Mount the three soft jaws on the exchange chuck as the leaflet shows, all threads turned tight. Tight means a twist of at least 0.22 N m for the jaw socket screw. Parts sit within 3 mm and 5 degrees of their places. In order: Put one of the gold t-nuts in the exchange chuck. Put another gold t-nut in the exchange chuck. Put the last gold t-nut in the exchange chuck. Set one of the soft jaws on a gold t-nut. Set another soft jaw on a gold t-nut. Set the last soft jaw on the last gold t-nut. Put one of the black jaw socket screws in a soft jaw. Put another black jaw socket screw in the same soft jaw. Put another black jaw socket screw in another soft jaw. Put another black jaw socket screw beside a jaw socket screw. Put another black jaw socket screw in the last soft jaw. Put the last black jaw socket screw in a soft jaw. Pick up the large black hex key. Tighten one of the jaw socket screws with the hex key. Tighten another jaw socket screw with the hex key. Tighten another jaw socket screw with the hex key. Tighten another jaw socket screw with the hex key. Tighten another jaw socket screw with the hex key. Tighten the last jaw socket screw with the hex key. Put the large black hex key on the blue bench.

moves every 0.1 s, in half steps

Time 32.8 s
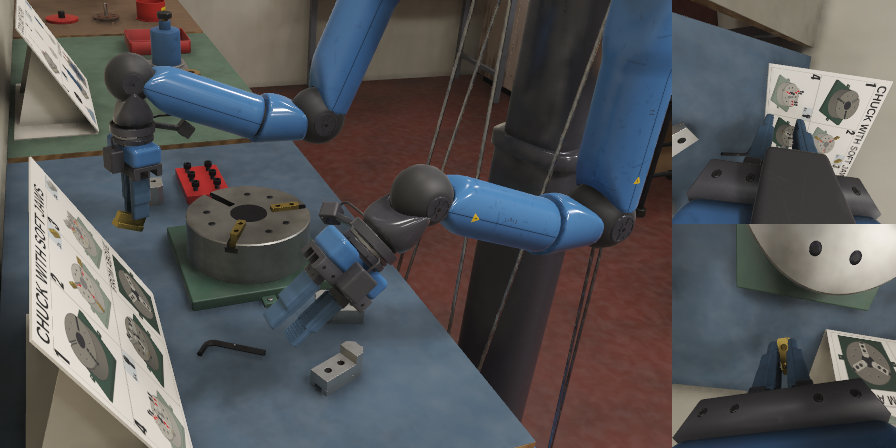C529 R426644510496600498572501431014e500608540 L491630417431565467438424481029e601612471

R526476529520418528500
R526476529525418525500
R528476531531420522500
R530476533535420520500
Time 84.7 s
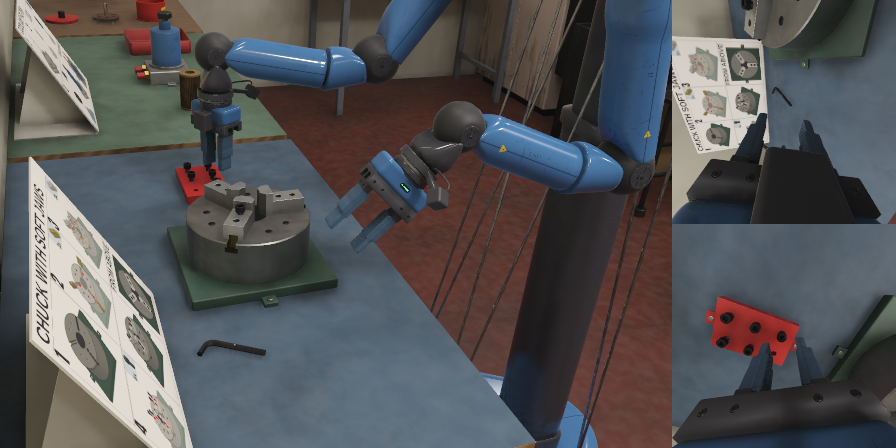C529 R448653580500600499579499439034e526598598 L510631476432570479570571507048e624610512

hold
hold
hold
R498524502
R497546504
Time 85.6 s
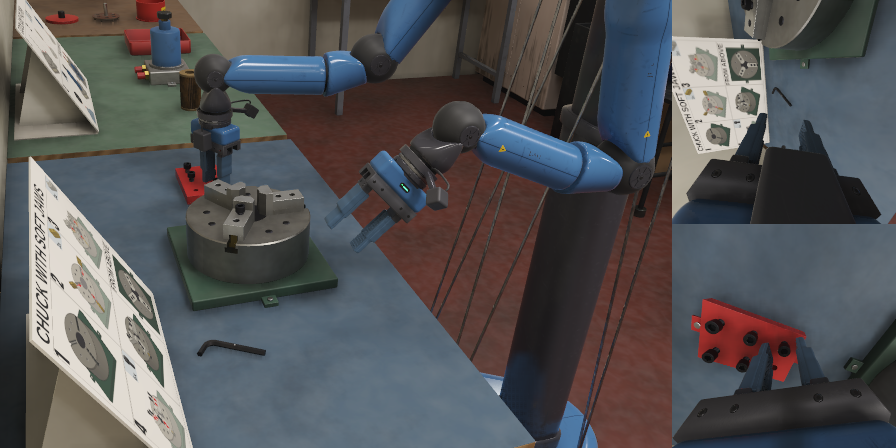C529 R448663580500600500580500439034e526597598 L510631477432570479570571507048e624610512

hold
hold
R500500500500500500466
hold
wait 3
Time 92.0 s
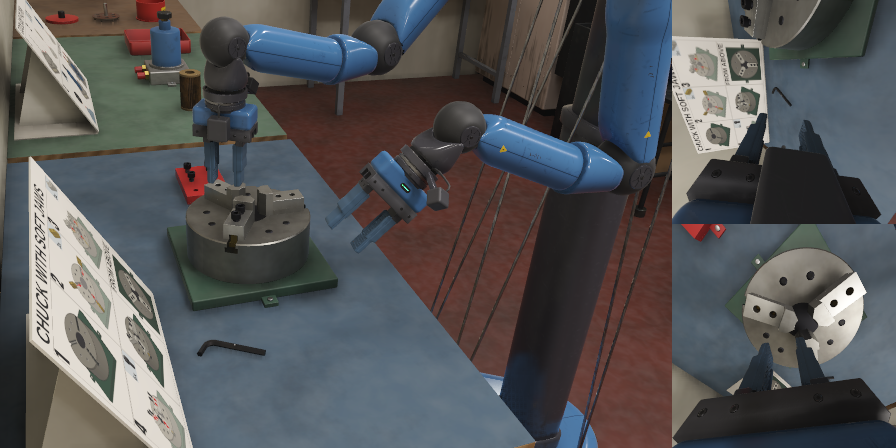C529 R461631519500600499599500485034e523583567 L510631476432570479570571507048e624610512

R457504608502498500500
R459506608
R459512606
R461522606
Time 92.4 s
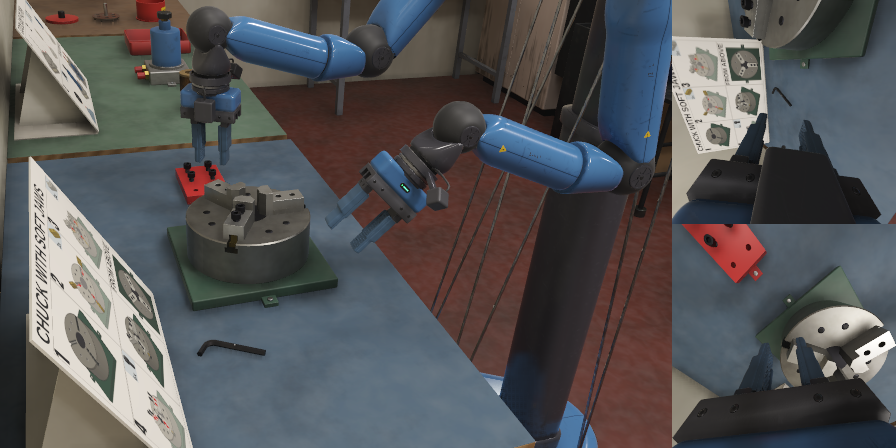C529 R451633543500600500599500486034e521588579 L510631476432570479570571507048e624610512

R460530604
R460538602
R462544599500498500500
R462546597
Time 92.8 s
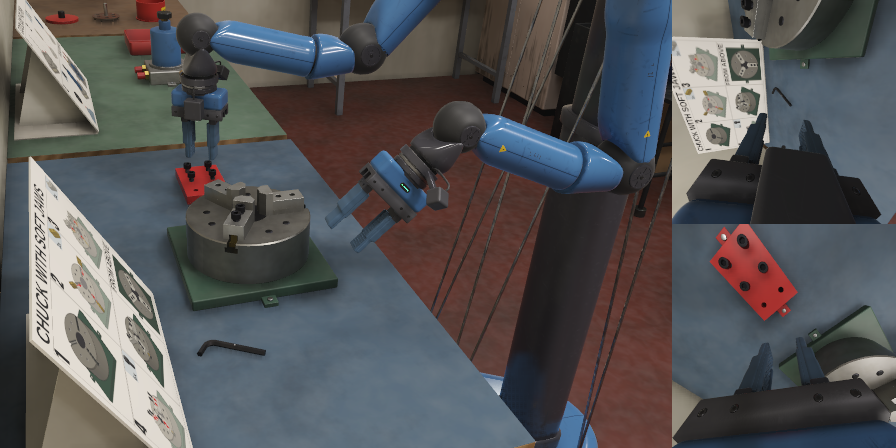C529 R444640563500600500599500486034e519590590 L510631477432570479570571507048e624610512

R461548595
R463546593
R470538580
R478528563
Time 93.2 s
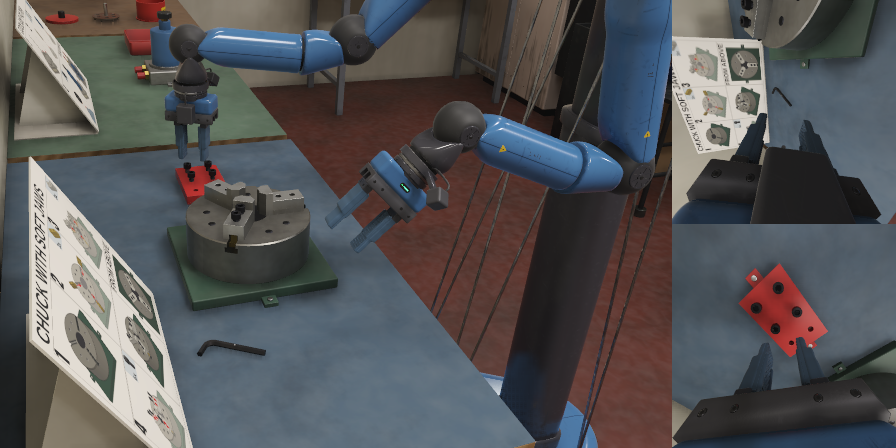C529 R435651585500600500599499487034e514589598 L510631477432570479570571507048e624610512

R486516536
hold
R500500500
hold
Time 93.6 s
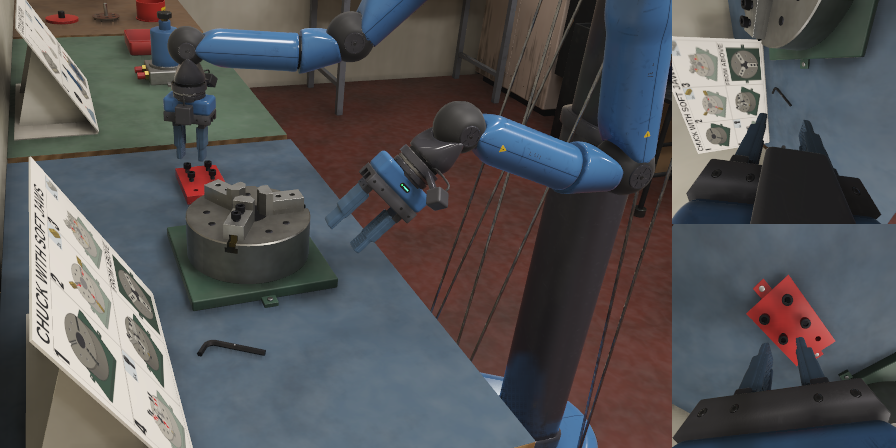C529 R434653588500600500599500487034e513588600 L510631476432570479570571507048e624610512

hold
hold
hold
R498524500
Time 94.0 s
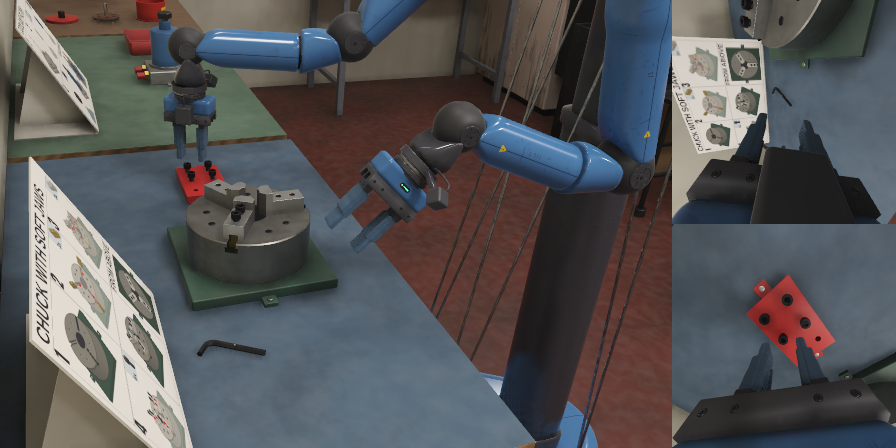C529 R434653588500600500599500487034e513588600 L510631477432570479570571507048e624610512

R498546500
R498548500500498500500
R498538500
R500520500
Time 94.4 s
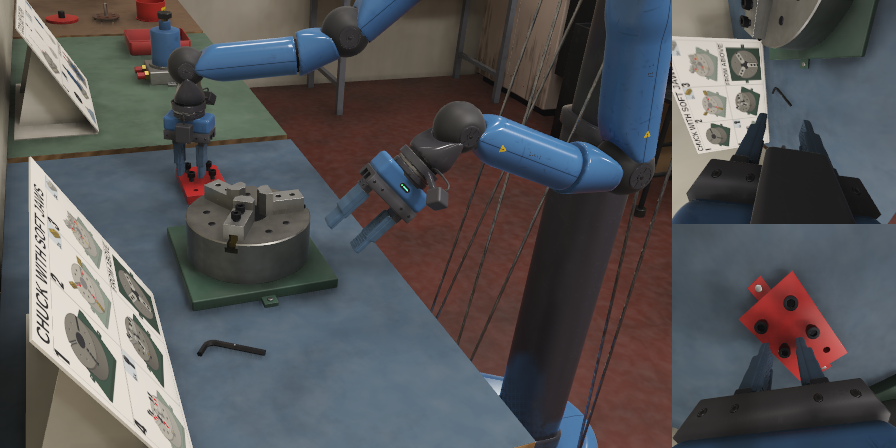C529 R434663588500600500599500488034e510585599 L510631476432570479570571507048e624610512

hold
hold
hold
R500500500500500500466
hold
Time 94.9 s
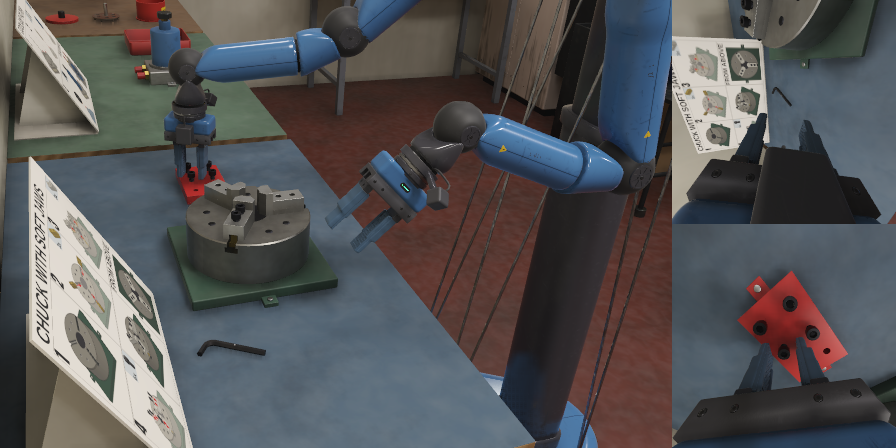C529 R434663588500600500599500488034e510585599 L510631476432570479570571507048e624610512

hold
hold
hold
hold
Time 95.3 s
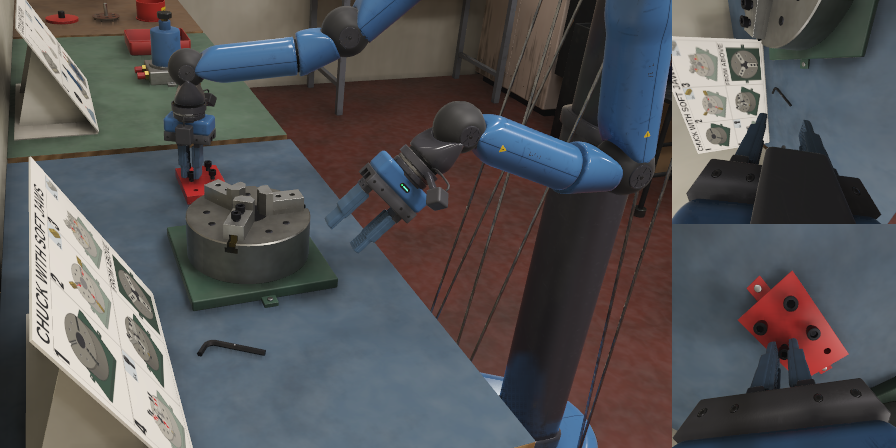C529 R434663588500600500599500488015e510585599 L510631476432570479570571507048e624610512

hold
hold
R500484500
R500458500
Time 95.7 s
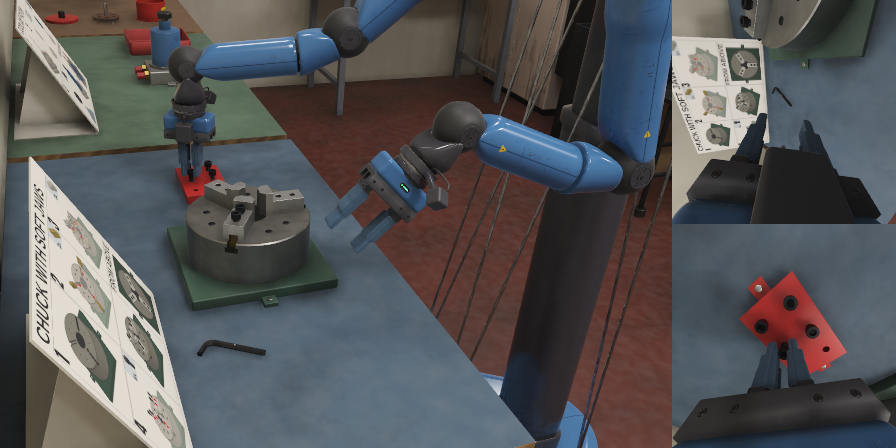C529 R434661588500600500599500488015e511586599 L510631476432570479570571507048e624610512

R508440483500492500500
R522432451500476500500
R537434421500462500500
R545440404500454500500
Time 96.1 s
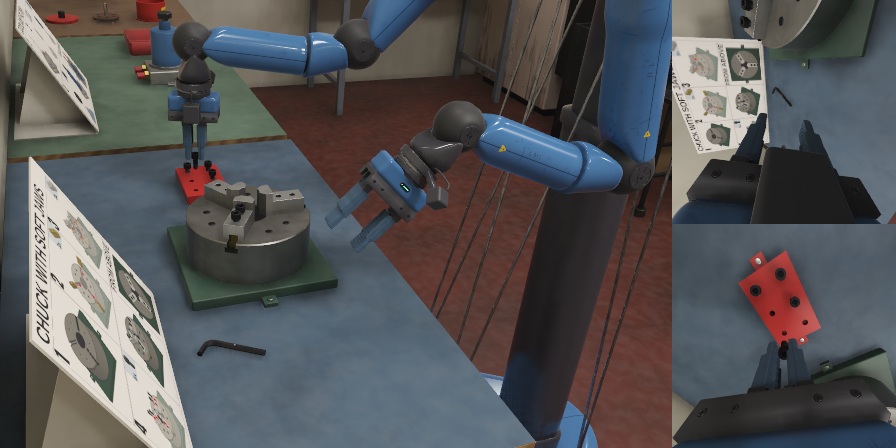C529 R439647575499600500600501508015e516590596 L510631477432570479570571507048e624610512

R548444395502450498500
R545444394502448498500
R545444394500448498500
R548444395498448498500
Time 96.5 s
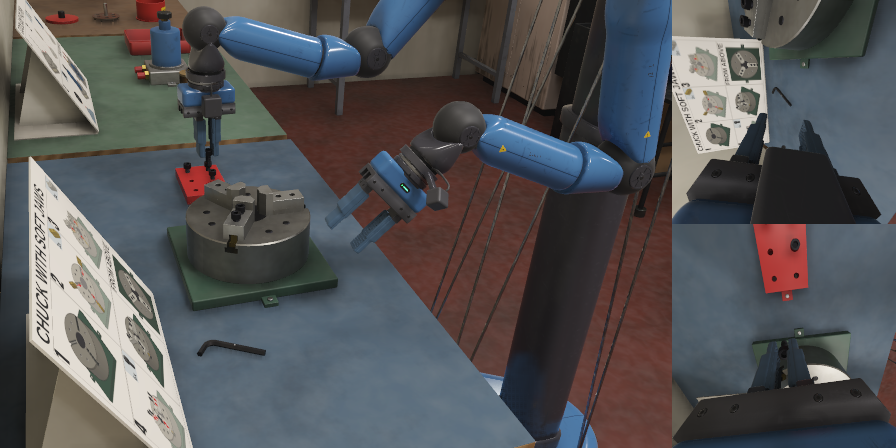C529 R449634552500600500589500546015e521591586 L510631476432570479570571507048e624610512

R547448393500448500500
R549456391500448500500
R541478408500456500500
R527508440500470498500
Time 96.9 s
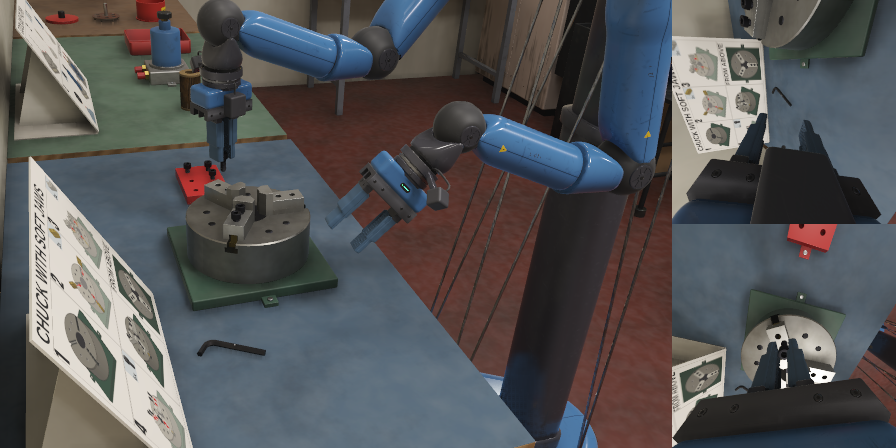C529 R458627533499600501569500572015e523588575 L510631476432570479570571507048e624610512

R514522468498484498500
R506518483498492500500
R503510492500496500500
R501504496500498500500
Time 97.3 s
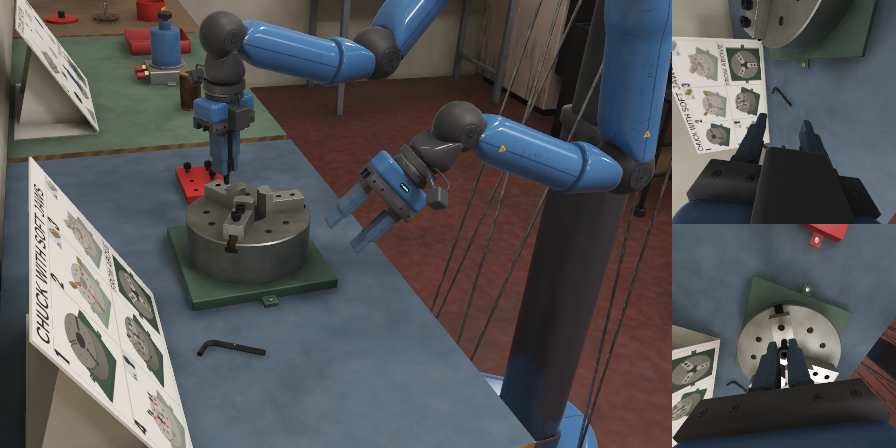C529 R460631528500600500563500578015e524588573 L510631477432570479570571507048e624610512

hold
hold
hold
hold
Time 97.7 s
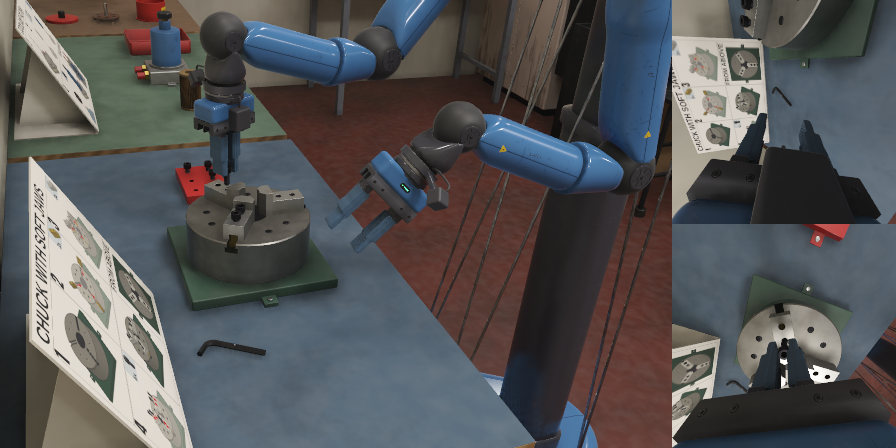C529 R460631527500600500563500578015e524588573 L510631476432570479570571507048e624610512

hold
hold
hold
hold
R500506502500498500500
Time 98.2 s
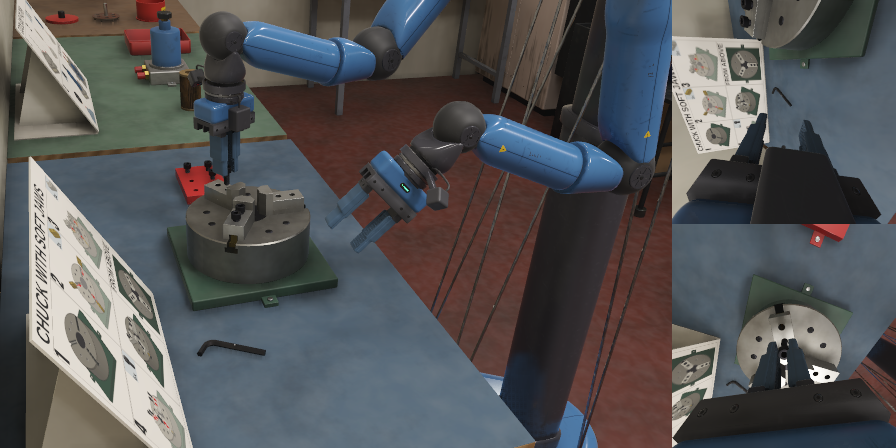C529 R460631528500600500563500578015e524588573 L510631476432570479570571507048e624610512

R500516502
R500520502
R500520500
R500526500
